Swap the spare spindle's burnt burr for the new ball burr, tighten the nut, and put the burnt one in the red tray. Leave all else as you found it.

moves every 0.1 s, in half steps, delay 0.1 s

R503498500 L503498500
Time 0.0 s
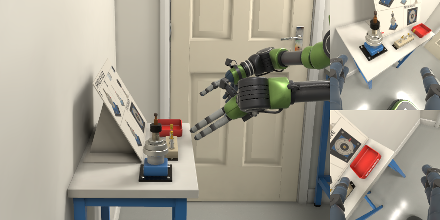C517 R551625710438574528568532566126t500425646i512574647m488574647e642564637 L536612583445562556566490575126t500575645i512426647m488426647e640565541

B500496500
B501486500
B503473501
B504461501
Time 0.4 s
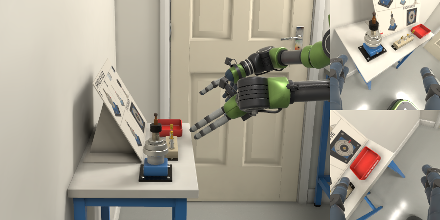C517 R551625712438573528568532566126t500425646i512574647m488574647e642564639 L536612586445562557566490575126t500575645i512426647m488426647e640565543

B505452501
B505446501
L500500503 B506445501
R503498497 B505447501
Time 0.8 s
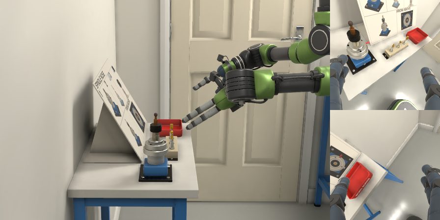C517 R546626731438574527568532566126t500425646i512574647m488574647e637564659 L531612605445562556566490575126t500575645i512426647m488426647e636565563

B504454500
B503463500
B503475500
B501488501
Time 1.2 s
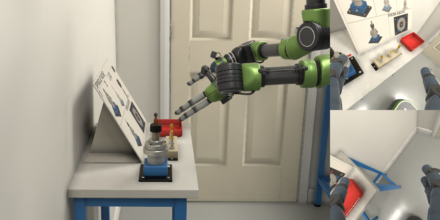C517 R541626753438574527568532566126t500425646i512574647m488574647e633564678 L527612626445562556565491575126t500575645i512426647m488426647e631565583

hold
hold
hold
hold
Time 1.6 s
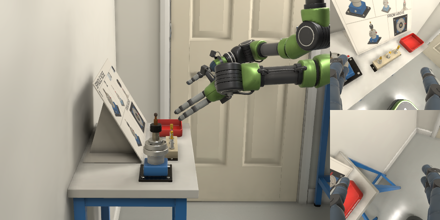C517 R541625753438574527567532567126t500425646i512574647m488574647e632564681 L527612627445562556565490575126t500575645i512426647m488426647e631565585

hold
hold
hold
hold
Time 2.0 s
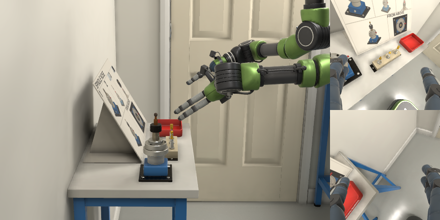C517 R540626754438574527567532566126t500425646i512574647m488574647e632564681 L526613627445562556565490575126t500575645i512426647m488426647e631565585

hold
hold
hold
hold
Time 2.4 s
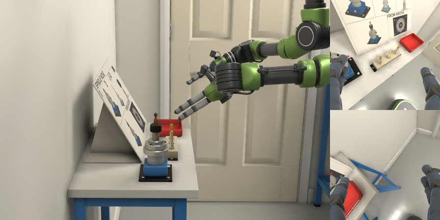C517 R541625754438574527567532567126t500425646i512574647m488574647e632564681 L527612627445562556565490575126t500575645i512426647m488426647e631565585

L497496497496500499500t500497500i500503500m500503500
L491494492491500498500t500489500i500511500m500511500
L482488485483500496500t500488500i500512500m500512500
L477486478477500494500t500489500i500511500m500511500
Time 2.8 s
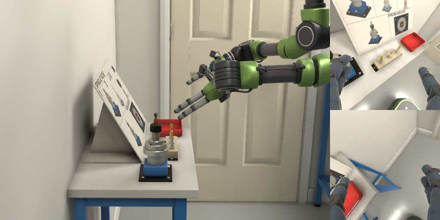C517 R541625754438574527567532566126t500425646i512574647m488574647e632564681 L525612626445564554565492575118t500568646i512433647m488433647e630565585

L468482473470500493500t500489500i500511500m500511500
L459478468462502492500t500489500i500511500m500511500
L456480466458506494500t500489500i500511500m500511500
L453482463455510494500t500489500i500511500m500511500
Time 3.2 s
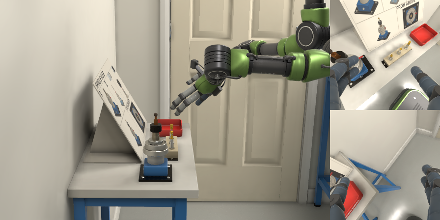C517 R541625754438574527567532566126t500425646i512574647m488574647e632564681 L519610621449575542566503575091t500555646i512447647m488447647e624565585

L452488460457514492500t500489500i500511500m500511500
L451494459461518491500t500489500i500511500m500511500
L451502459463522488500t500489500i500511500m500511500
L451508459466526485500t500497500i500502500m500502500
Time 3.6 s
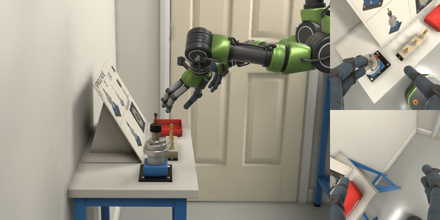C517 R541625754438574527567532566126t500425646i512574647m488574647e632564681 L511608614455585526573518566066t500542646i512459647m488459647e612562586

L451514462469528482500t500485497i500512498m500512498
L453518463473530480500t500495500i500505500m500505500
L457520464474528481500t500486497i500512498m500512498
L462520468476526482500t500502501i500500501m500500501
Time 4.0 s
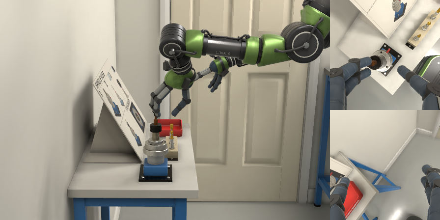C517 R541625754438574527567532566126t500425646i512574647m488574647e632564681 L503611608468593517584520550046t500531645i512468646m488468646e594555587

L470524477476522482500
L476524488476516485500i500496501m500496501
L484528500475510487500i500498500
L491532508475504489500
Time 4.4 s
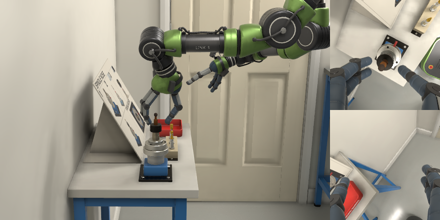C517 R541625754438574527567532566126t500425646i512574647m488574647e632564681 L497616604479597507592517536048t500533646i512468647m488468647e580546589

L495530512478502492500t500501500
L498524512484500494500
hold
hold
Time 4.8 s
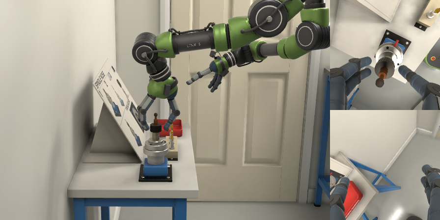C517 R541625754438574527567532566126t500425646i512574647m488574647e632564681 L496621606484599495593517533049t500533646i512468647m488468647e572539593

hold
hold
hold
hold
hold
